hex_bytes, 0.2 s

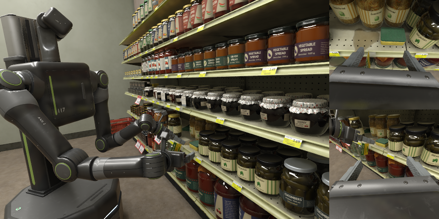R 30 321 774, 41 21 89, 91 0 -42, 110. L 48 352 1041, 77 58 26, 32 0 -95, 98. Camera 411, -1 17 98, 100 8 0

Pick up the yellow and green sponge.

8008008008008008000027D18E68F88637517BB1BD
